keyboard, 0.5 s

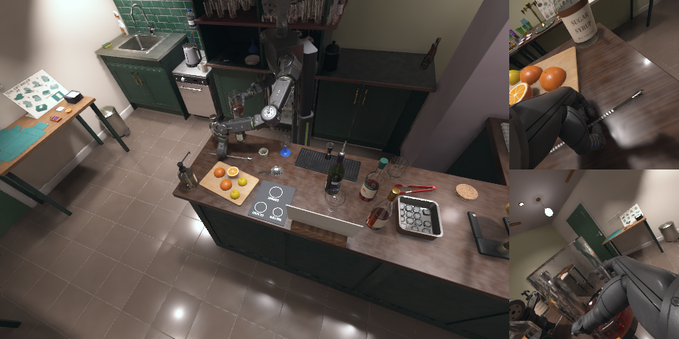R -229 992 1361, -32 16 -93, -95 -2 32, 81, tips 11 -10 103, 17 90 103, 2 89 106, -11 88 103, -23 87 86. L -339 1130 1029, -13 94 30, 26 -26 93, 6, tips 14 -25 90, 15 -52 91, 5 -36 63, -8 -34 55, -18 -33 50. Base. Camera 1141, -8 79 61, 99 10 0

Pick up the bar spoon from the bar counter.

R> x9 L> f6 w1 x1 thumb 0 0 1 index 0 -2 1 middle -1 0 0 ring 0 0 1 little -1 0 1
